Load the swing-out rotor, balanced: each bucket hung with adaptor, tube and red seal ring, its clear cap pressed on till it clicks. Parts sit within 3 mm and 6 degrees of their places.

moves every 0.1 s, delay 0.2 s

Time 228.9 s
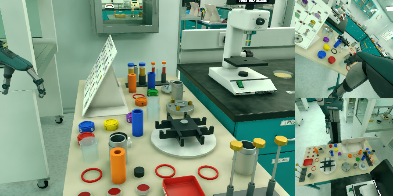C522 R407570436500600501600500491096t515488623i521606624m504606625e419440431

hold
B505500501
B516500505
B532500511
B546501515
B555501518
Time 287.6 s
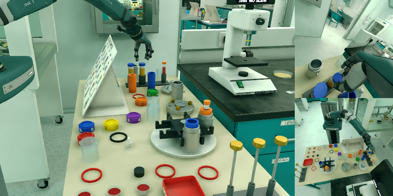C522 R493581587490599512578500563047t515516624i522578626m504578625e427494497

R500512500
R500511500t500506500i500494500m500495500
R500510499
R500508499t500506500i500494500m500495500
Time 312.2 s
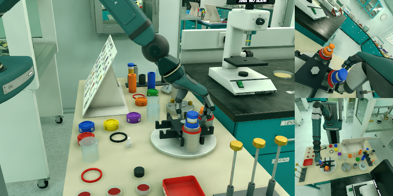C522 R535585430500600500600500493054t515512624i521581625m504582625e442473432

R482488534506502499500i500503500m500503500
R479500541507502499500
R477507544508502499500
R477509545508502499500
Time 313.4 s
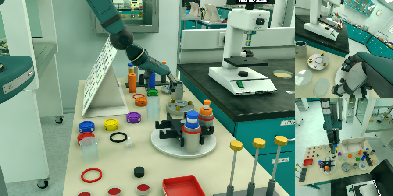C522 R510583477505596529599499488069t515505624i521589625m504589625e429461449

R495530511
R498522504
R499512501
R500504500
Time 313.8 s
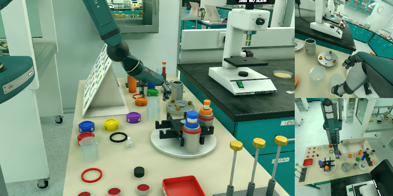C522 R506595485504594534599500487069t515505624i521589625m504589625e436469455

hold
hold
R500506500
R500512500
R500516500
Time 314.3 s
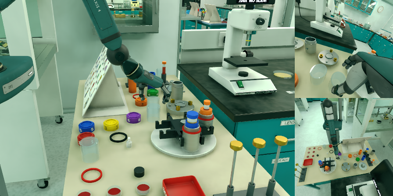C522 R506596485504594534599500487069t515505624i521589625m504589625e437469455

R501515500t500506500i500495500m500495500
R500514500
R500511500t500506500i500495500m500495500
R500508500t500505500i500495500m500495500
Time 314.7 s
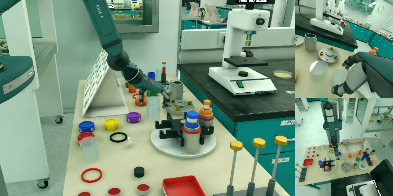C522 R506602485504594534599500487067t515506624i521588625m504588625e440473456

R500504500t500504500i500495500m500495500
Rt500504500i500495500m500495500
Rt500504500i500495500m500495500
Rt500499500i500499500m500495500
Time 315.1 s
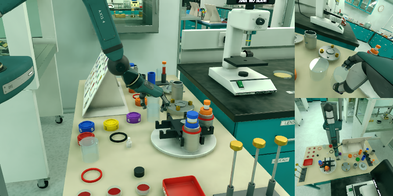C522 R506605485504594534599500488053t515513624i521581625m504581625e442476457

Rt500504500i500497500m500499500
R500499500t500515498i499491499m500497499
R500492500t501526495i499485497m500494498
R500483499t502527495i499484497m500492498
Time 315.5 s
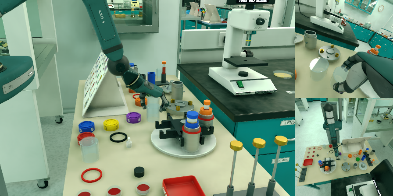C522 R506605485504594534599500487050t515513624i521578626m504578626e442476457

R500469498t502527494i500482496m500490497
R502459495500501500500
R507460486500503500500m501490498
R512467475500506500500
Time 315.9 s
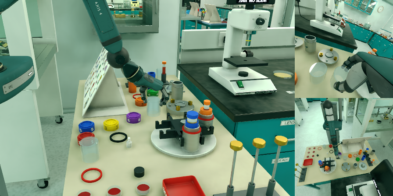C522 R507596484504594534599500487047t515516624i521577625m504577625e438471456

R518475465500508500500
R521479459500509500500
R522480456500509500500
R522480455500509500500
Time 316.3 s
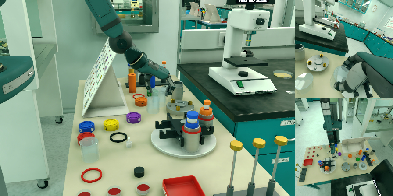C522 R512583473508594533598500478047t515515624i522577625m504577625e431463449

R521481455500509500500
R522481454500509500500
R522481454500509500500
R522482454500509500500t503527494
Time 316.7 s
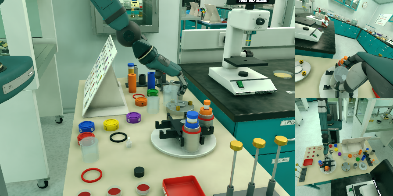C522 R523574453512594532593500464047t515515624i522577625m504577625e429460440

R521485454500508500500
R520489456499507500500
R516493464500506500500
R511497475500504500500
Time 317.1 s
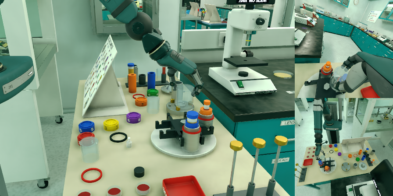C522 R530568437515594531589500454047t515515624i522577625m504577625e430461435

R506499487
hold
R500500498500500499500
hold
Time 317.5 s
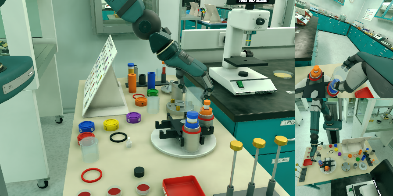C522 R535567429517594530587500450047t515515624i522577625m504577625e432462432

hold
R500503500500499501500
R500507501499499501500
R500511501
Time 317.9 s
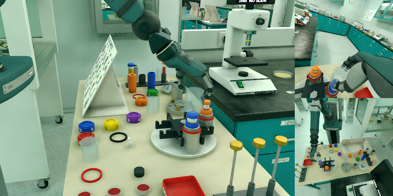C522 R535567429517594529587500450047t515515624i522577625m504577625e432462431

R500514500
R499517500
R499520500
R500519500
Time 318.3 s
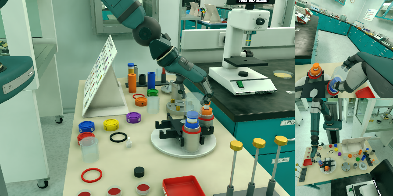C522 R535572429516594529587500451047t515515624i522577625m504577625e434464431

R500517500
R500513500
R500510500
R500507500
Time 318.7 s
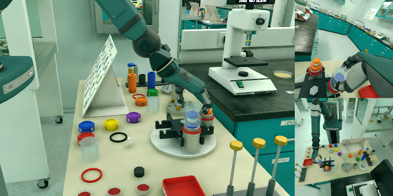C522 R535580429516594529587500451047t515515624i522577625m504577625e437468431

R500505500
R500504500
R500504499
R500504499t504528494i498482497
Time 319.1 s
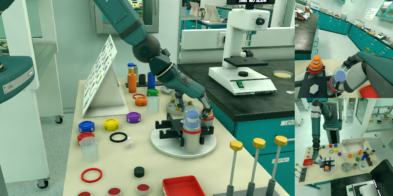C522 R535583429516594529587500451047t515515624i522577625m504577625e439470431

R500504500
R500506500
R499507500
R499507500500500501500
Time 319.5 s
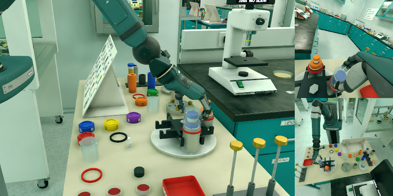C522 R535583429517594529587500451047t516515624i521577625m504577625e440470431

hold
R500503500
R500500500
Rt502527494i499482496m500491498
hold
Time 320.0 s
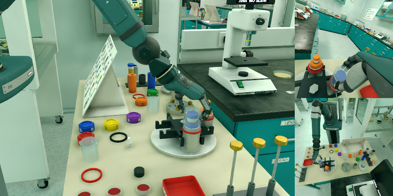C522 R535583429516594529587500451046t517516624i521577626m504577625e440470431

hold
Rt501514498i500491499m500495499
R499502500t501500500i500500501m501500500
R499501500t500498500i500502500m500502500
R500499500t500496500i500504500m500504500
R500492500t499490500i500510499m500510500
R500482501i500510500m500510500
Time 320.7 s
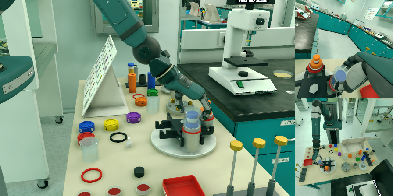C522 R535583429516594529587500451050t517514624i521579626m504579625e440470431

R497470505500499500500t499494500i500506500m500506500
R495464512500498500500t499499500i500501500
R490473527500495500500
R486487540500493500500t500501500i500499500
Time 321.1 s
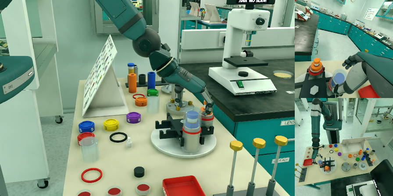C522 R534577429516594529587500451069t516505624i521589626m504588625e436467431

R483502547500491500500
R482511550500491500500
R482516551500491500500
R482518551501491500500
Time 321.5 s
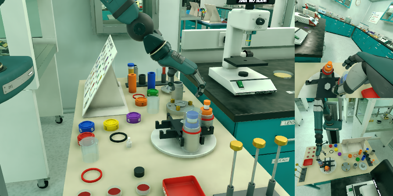C522 R529570443514594530591500459067t515506624i521588626m504588625e430461437

R482519551501490500500
R482519551500490500500
R482519551500490500500
R482520551501490500500
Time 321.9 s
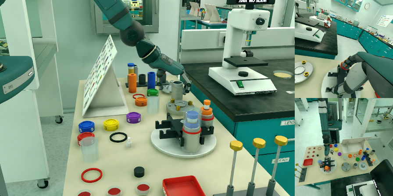C522 R521577464510594532596500472067t515506624i521588626m504588625e431462444

R481520551501490500500
R481519551501490500500
R482520549501490500500
R484521544500491500500
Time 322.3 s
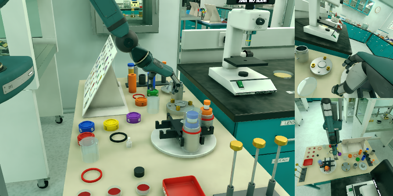C522 R514585484505594533599500486067t515506624i521588626m504588625e433465453

R488519533500493500500
R492514521501496500500
R496508510
hold
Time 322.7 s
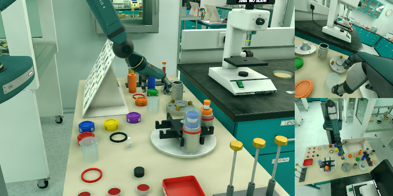C522 R508594501501594533600500499067t515506624i521588626m504588625e435471462

hold
hold
R500505501
R500511501
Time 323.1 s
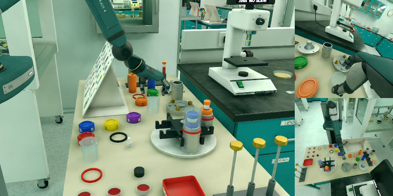C522 R507596504500594534600500500067t515506624i521588626m504588625e436472463

R500516501
R500516501t500505500i500496500m500495500
R500514500
R500511500i500496500m500495500
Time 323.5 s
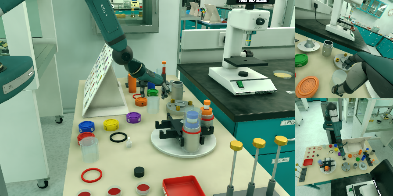C522 R507601504500594534600500500067t515506624i521588626m504588625e438475465

R500507500t500504500i500496500m500495500
R500505500t500504500i500496500m500495500
Rt500504500i500495500m500495500
Rt500504500i500495500m500495500
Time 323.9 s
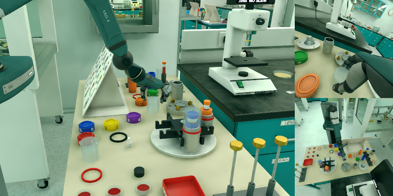C522 R507605504500594534600500500056t515511624i521583626m504581625e440478466

Rt500499500i500495500m500499500
Ri500495500
R500499499t500506499i500497499m500498499
R500492499t501518498i500492499m500494499
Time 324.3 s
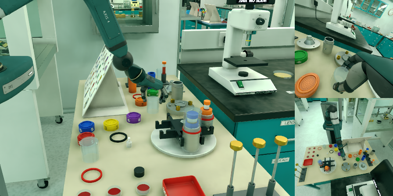C522 R507605504500594534600500500051t515512625i521577626m504578626e441479466

R501482498t502528495i499486497m500491498
R505470493500501500500t502527495i499484497m501491498
R511462487500503500500t501527494i499482496m501488497
R518463477500505500500
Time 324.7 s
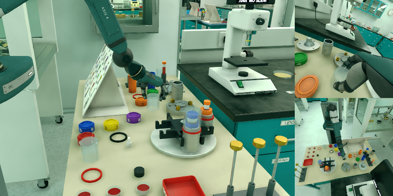C522 R507600504500594534600500500047t516515624i521577625m504578625e439476465

R524468470500507500500
R529474465500508500500
R531477463500508500500
R531479461500509500500
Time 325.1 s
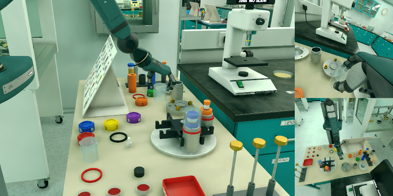C522 R515586494503594534600500492046t515515624i521576625m504577625e434468458

R532479460500509500500
R532480460500508500500
R532480460499508500500
R531480460500507500500
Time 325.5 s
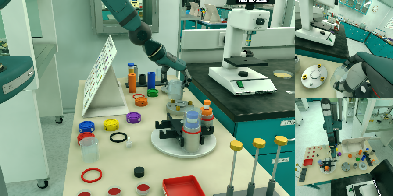C522 R528577478507594534598500479046t515515624i521576625m504577625e435466451

R531480459500507499500
R531484459500507499500
R530489461500507500500
R524494469500505500500
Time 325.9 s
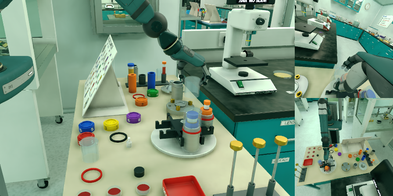C522 R541569462511594532595500469046t515515624i521576625m504577625e437467444

R517497478500504500500
R508499488
hold
R500500498
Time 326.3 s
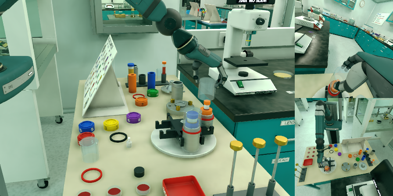C522 R550567451513594532593500462046t515515624i521576625m504577625e441471440

hold
hold
R500503500498498500500
R500507501497497500500
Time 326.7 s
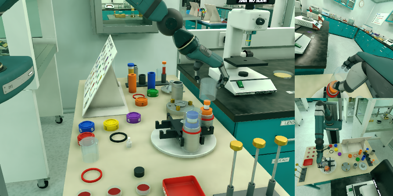C522 R550567451513594532593500462046t515515624i521576625m504577625e441471439

R500512501498497500500
R500515501
R500517500
R500519500
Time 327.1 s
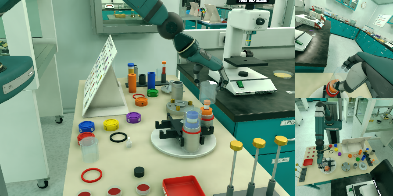C522 R550571451512595529594499465046t515515624i521576625m504577625e442473439

R500519500
R500517500
R500513500
R500510499
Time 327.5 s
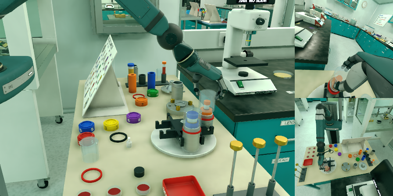C522 R550579451512595529594499465046t515515624i521576625m504577625e446477440

R500507499
R500506499
R500504500
R500503500
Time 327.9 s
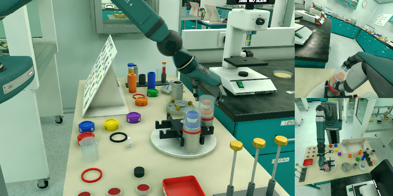C522 R550582451512595529594499465046t515515624i521576625m504577625e447479440

R500503500
R500505500
R500506500
R500507499
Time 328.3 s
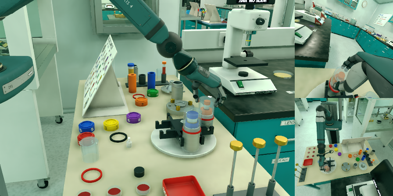C522 R550583451512595529594499465046t516515624i521576625m504577625e447479440

R500507499
hold
R500503499
R500500499
hold
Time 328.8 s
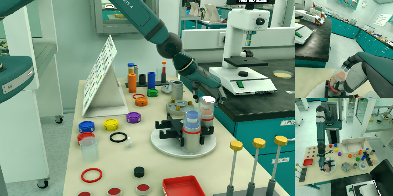C522 R550584451512595529594499465046t516515624i521576625m504576625e448480440

hold
R500501499500500500500t501521496i499488498m500492498
Rt500507500i500496500m500497500
Rt500499500i500501500m500501500
R500499499t500497500i500503500m500503500
R499493499t500496500i500505500m500505500
R497485497t499490500i500511500m500511500
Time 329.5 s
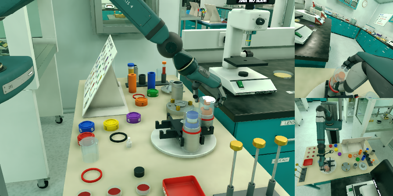C522 R550583451511595529594499465048t516513625i522577625m504577625e448480440

R488478489499500500500t499492500m500509500
R479476480498501500500t499496500i500506500m500505500
R471479472497502501500
R465484467497502501500t500501500
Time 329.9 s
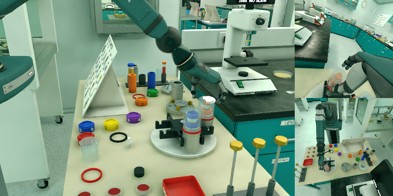C522 R547577448512595528594499465068t515505625i522588625m504588625e442472438

R462486464496502501500
R462486463496503502500
R463486464497503502500
R462487463497503502500
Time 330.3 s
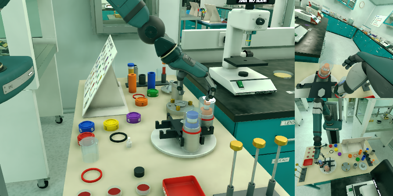C522 R535571436512596524593498463068t515505625i522588625m504588625e434464434

R462487463496504502500
R462486462497504502500
R462486462497504502500
R462487462497505502500
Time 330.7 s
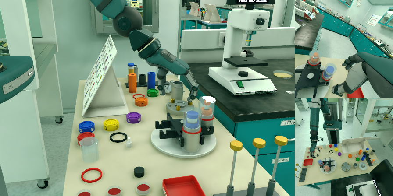C522 R519565421512597519591497458067t515505625i522588625m504588625e422455430

R462487462497505502500
R462486462497505503500
R462486461497506503500
R462486461497507503500
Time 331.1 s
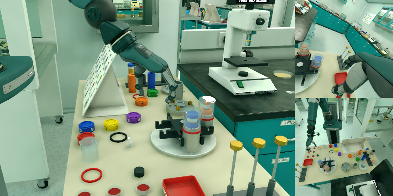C522 R504560407511598514588497452067t515505625i522588625m504588625e409449428

R462487461497507503500
R461487461497507503500
R461486460497508503500
R461486460497508503500
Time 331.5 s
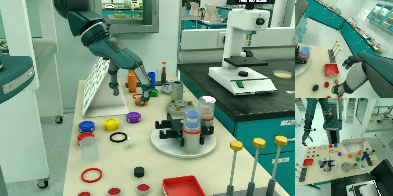C522 R486554390508599509582498443067t515505625i522588625m504588625e394445428

R461486460497508503500
R461486460497509503500
R460486460498509503500
R460487460498509504500
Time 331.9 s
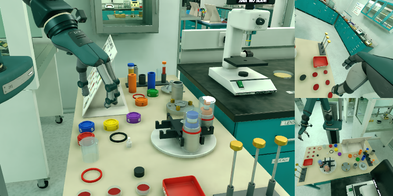C522 R473549377506600505576498435067t515506625i522588625m504588625e387444430

R461486460498509504500
R463487462498509503500
R469489470498507502500
R478493479499504502500
